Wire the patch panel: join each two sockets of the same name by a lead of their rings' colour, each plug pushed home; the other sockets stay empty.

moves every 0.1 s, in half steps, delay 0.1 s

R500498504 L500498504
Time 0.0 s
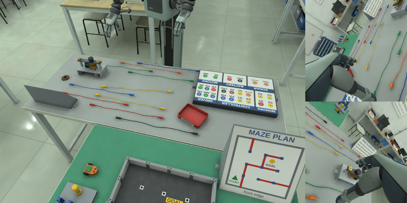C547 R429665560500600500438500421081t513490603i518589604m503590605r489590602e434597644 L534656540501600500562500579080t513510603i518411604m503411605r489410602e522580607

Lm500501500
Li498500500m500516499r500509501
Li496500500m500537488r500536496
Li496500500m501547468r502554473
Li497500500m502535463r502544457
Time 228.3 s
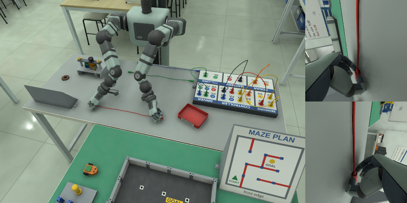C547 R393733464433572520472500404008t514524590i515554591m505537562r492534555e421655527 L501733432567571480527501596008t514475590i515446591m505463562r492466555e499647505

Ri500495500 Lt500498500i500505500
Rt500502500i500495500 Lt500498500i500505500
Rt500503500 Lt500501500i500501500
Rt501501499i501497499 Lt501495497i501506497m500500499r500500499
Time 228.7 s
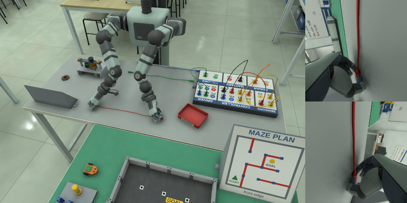C547 R393733464433572520472500404005t514526590i515551592m505536562r492534555e421655527 L501733432567572480527501596004t514474590i515450592m505463562r492466555e499647505

Rt501508496i502491495m500500498r500500498 Lt502488494i503511493m500500497r500500497
Rt502514492i503486491m501500497 Lt502484491i503515490
R502502504t502515492i503485491r500500497 L500502506t502485492m500500497
R502494502t502516491i503485491m500500497 L498498506t503485492i499514492m500500497r500500498
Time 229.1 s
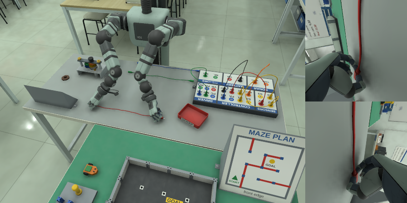C547 R393733464433572520472500404002t515528589i516548590m505536560r492534554e421655527 L501733432567572480527501596001t514472589i519452590m505463560r492466553e499647505

R506482502t502516492r500500498 L498484504t503485493r500500498
R508460500t502514494i503487493m500500497r500500498 L492462504t503487494i502513493m500500497r500500498
R512442500498500496500t501509496i502491495r500500498 L490444506502498504500t501492496i501509495r500500498e510466506
R512428500497502486500t500506498i501493497m500500497r500500498 L490426506507494514500t501494498i501506497m500500497r500500498
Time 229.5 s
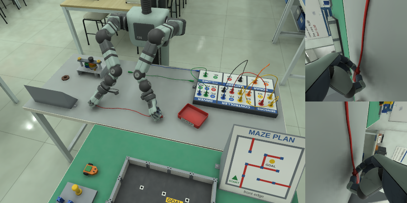C547 R395728463433572520472500404001t515529590i515548591m505537557r492534551e420650528 L500728433567572481527500596001t515472589i515452591m505463556r492466550e500641506

R510420496497504476500r500500498 L494420506511492526500r500499498
R508420494497506470500t500506497i501493496m500500498r500501498 L494420504513490531500m500500498r500499498
R506428494495506468500m500501498r500501498 L498428504513490535500m500499498
R506432494495506466500 L498430504511490536500
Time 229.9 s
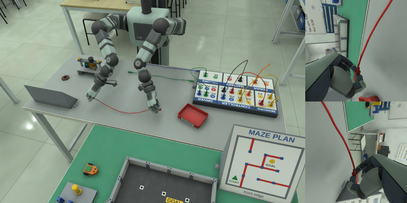C547 R397714462445581519470502405002t515528590i515548592m505537554r492534549e416640532 L498715434556582489522497597002t515472590i515452591m505463554r492465548e507630507

R506432494495508468500 L500432504511488534500t500493497r500499499
R504432496495508468500r500501499 L498432504511488534500
R504432496495508468500 L498432502509488536500
R506432496495506468500 L500432504507488536500
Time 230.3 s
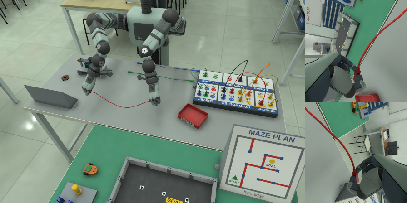C547 R399699460469594517466506406002t515528590i515548591m505538553r492536547e409631538 L497699434531595502515493599002t515472590i515452591m505462553r492464547e523619510

R506434496493508470500 L500432504507488536500
R506434496493508470500 L500434504509488534500
R504434494493508468500 L498434504509486534500
R504434496493508468500 L498434504507486534500
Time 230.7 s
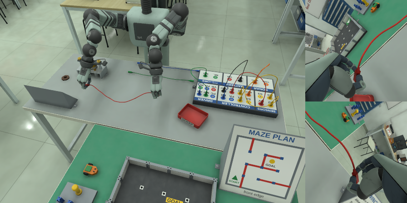C547 R401687459489598514463509408002t515528590i515548591m505538553r492536547e407628541 L496687435509599509509490599002t515472590i515452591m505462552r492464547e531615512

R504434496493508470500 L498434504505486536500
R506434496493510470500 L500434504505486536500
R508436496493510470500 L500434506505486536500
R508436494491510470500 L498436506503486534500
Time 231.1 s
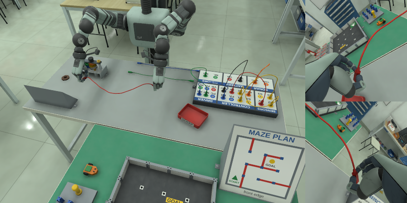C547 R402672456514599508459513410002t515528590i515548591m505538553r492536547e408625542 L495672435479597514501486599002t515472590i515452591m505462552r492464547e542613515

R512440490491510468500e527508485 L496440506503486532500
R523462475489510466500e541526470 L488462508503490526500
R536486458489510466500e546540462 L484484511503492520500
R536502458491510472500e537536470 L484498511500494512500
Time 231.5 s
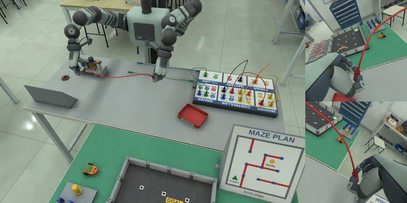C547 R406661453534594500456516412002t515528590i515548591m505538553r492536547e412626539 L493662436460591514496483598002t515472590i515452591m505462552r492464547e547613516

R527502471493508482500 L486498509500496508500
R513500487496504490500
hold
hold
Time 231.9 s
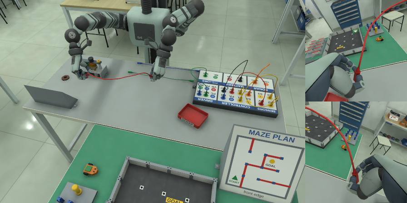C547 R412662445547588493454518413002t515528590i515548591m505538553r492536547e417631535 L491662437453587514494481598002t515472590i515452591m505462552r492464547e550613516

hold
hold
hold
R498500508 L498500504
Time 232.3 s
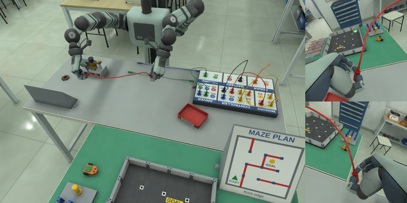C547 R412661445547588493454518413002t515528590i515548591m505538553r492536547e417631535 L491662437454587514494482598002t515472590i515452591m505462552r492464547e550613516

hold
R500500508
hold
hold
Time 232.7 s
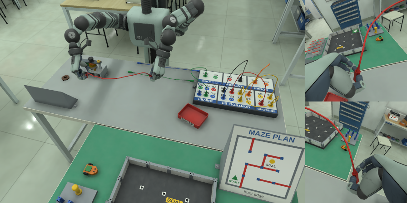C547 R412661445547588493454518413002t515528590i515548591m505538553r492536547e417631535 L490662438454588514494482598002t515472590i515452591m505462552r492464547e550613516

R498502506
B498502503
B491507512
R502498506500500500500 B482515526
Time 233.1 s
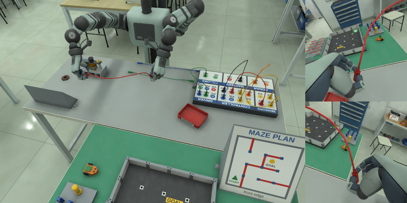C547 R413662445548588493454518413002t515528590i515548591m505538553r492536547e417631535 L492662438454588513493482598002t515472590i515452591m505462552r492464547e550613517

R510494510 B472523540
B463530552
B455535561
B450538568
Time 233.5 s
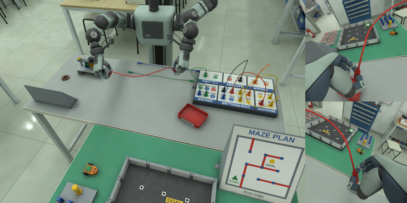C547 R453661447548588501468518407002t515528590i515548591m505538553r492536547e444631537 L532662452452588506479482596002t515472590i515452591m505462552r492464547e579613539

B447539572
B446540574
B448539573
B452537568
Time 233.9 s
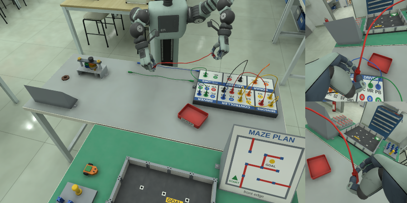C547 R509661460547588511488518402002t515528590i515548591m505538553r492536547e481631546 L585662482452587496459482589002t515472590i515452591m505462552r492464547e612613576

B457533560
B464528550
B472521538
B482514525
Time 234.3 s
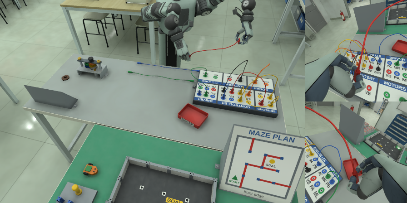C547 R543661476545588517502518402002t515528590i515548591m505538553r492536547e501631555 L616662508453587489447482583002t515472590i515452591m505462552r492464547e627613601

B492507512
hold
hold
hold
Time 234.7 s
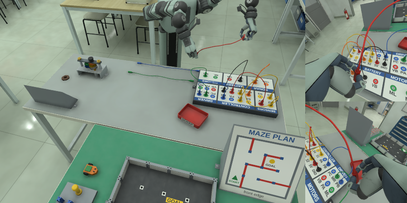C547 R550662479544588518505518402002t515528590i515548591m505538553r492536547e508631559 L621662513453588488444482581002t515472590i515452591m505462552r492464547e631613611

hold
hold
hold
hold
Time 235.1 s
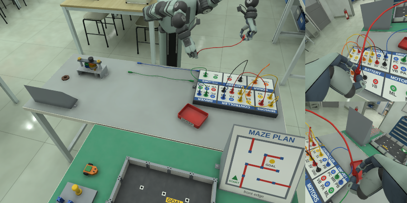C547 R550661479544588518505518402002t515528590i515548591m505538553r492536547e508631559 L622662514453587487444482581002t515472590i515452591m505462552r492464547e632613611

hold
hold
hold
hold
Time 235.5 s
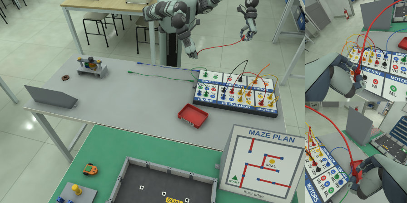C547 R550662479544588518505518402002t515528590i515548591m505538553r492536547e508631559 L621662513453588488444482581002t515472590i515452591m505462552r492464547e632613611

hold
R520500505500502494500 L492498492498498502500
R548500506500504490500 L483498483496496504500
R576502507499504484500 L477500473492496506500
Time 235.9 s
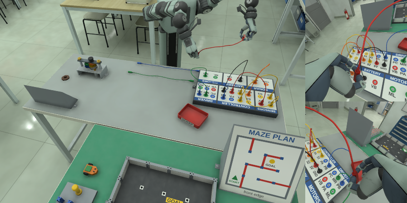C547 R555661479548586518504518402002t515528590i515548591m505538553r492536547e511632559 L620661511452587486444482581002t515472590i515452591m505462552r492464547e631614610

R590504508497506480500 L475502469490494508500
R596508508497508478500 L473508465489492512500
R592516508497508478500e528524503 L473518467487492515500
R568534505499506478500t500508496i501492496e487518487 L479534475487492513500
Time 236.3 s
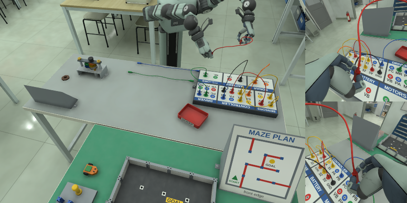C547 R573663479559580514502516401002t515528590i515548591m505538553r492536547e517636561 L615663505447582478441483579002t515472590i515452591m505462552r492464547e631616607

R544550506499506480500t501509496i502491495e449520468 L485546485487492513500
R524556505497506480500t500507496i501492496e434534461 L488554491485490513500
R512572506495506480500t500506497i501493496e428554455 L492572496483490517500
R504590504497506478500 L496590500479488519500
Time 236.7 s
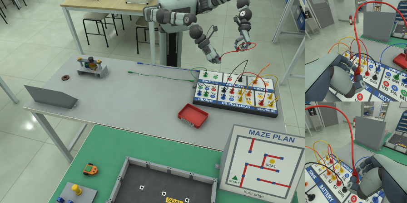C547 R583673479570571510500514401002t515528590i515548591m505538553r492536547e509640556 L612673501441574467438485577002t515472590i515452591m505462552r492464547e636622606

R502598504497506478500t500507497 L498602502477488519500
R502602504495504480500 L498604502477488517500
R502600504491504482500 L498602502477490513500
R500600504487502485500 L498600502476492505500
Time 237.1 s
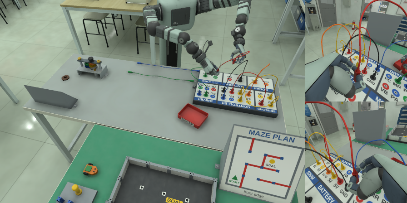C547 R584694479580560505498511401002t515528590i515548591m505538553r492536547e495655549 L612694500436559451433489574002t515472590i515452591m505462552r492464547e646636606

R498590504484502491500 L498590502480494495500t500492496i502507497
R496576502480500497500 L498574502482498489500t499493496i501506497
R498552502482500499500 L498552500486500489500
R498536504488500498500 L498536502490500492500
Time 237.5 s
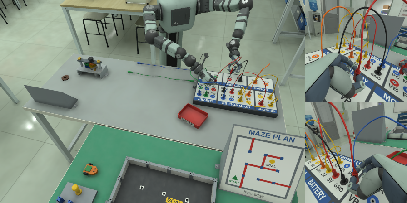C547 R584711479583556498498499400002t514528590i515548591m505538553r492536547e491669548 L612712500440554441431501572002t514472590i516452591m505462552r492464547e648649602

R498516504 L498516502
R498506502498500500500 L498504502
hold
R498498502
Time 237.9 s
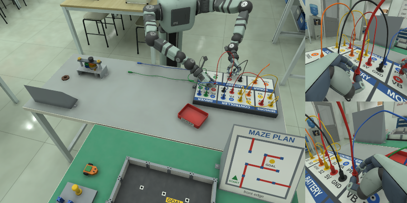C547 R585715479583556495498495400002t514528590i515548591m505538553r492536547e491673549 L612716500441553440431505572002t513472590i515452591m505462552r492464547e648653601

hold
hold
R498496502
R500494500 L498496500t502493497
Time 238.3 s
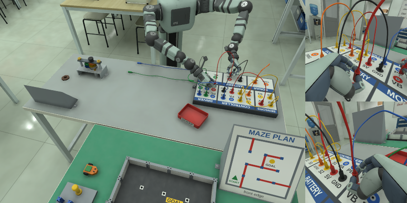C547 R585715479583556495498495400002t514528590i515548591m505538553r492536547e491673549 L612716500441553440431505572002t513472590i515452591m505462552r492464547e648653601

hold
hold
hold
hold
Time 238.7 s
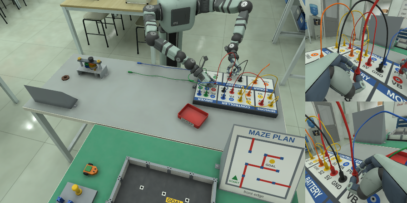C547 R585714479583556495498495400002t514528590i515548591m505538553r492536547e491672549 L612715500441553440431505572002t514472590i515452591m505462552r492464547e648653601

hold
hold
R498512490502500502500
R497524478506500504500
R497520482
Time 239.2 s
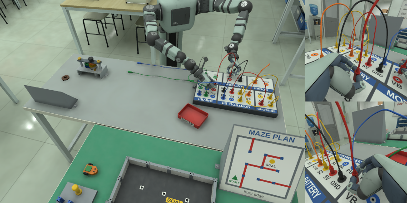C547 R585717476582557497498497400002t514528590i515548591m505538553r492536547e494673549 L612715500441553440431505572002t514472590i515452591m505462552r492464547e648653601

R498506496
R494500508
R495498514
R495498516
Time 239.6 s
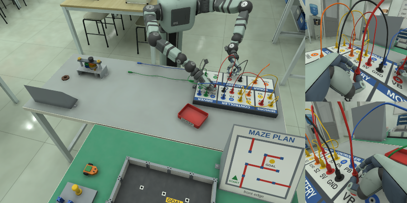C547 R584718477582557497498498400002t514528590i515548591m505538553r492536547e494674549 L612715500441553440431505572002t514472590i515452591m505462552r492464547e648653601

R497498516
hold
hold
hold
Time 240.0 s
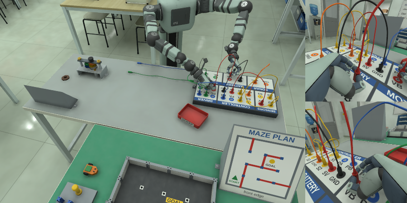C547 R584718478582557497498498400002t514528590i515548591m505538553r492536547e492673549 L612715500441553440431505572002t514472590i515452591m505462552r492464547e648653601

hold
R498488502502500500500
R498482504504500502500
R498484504
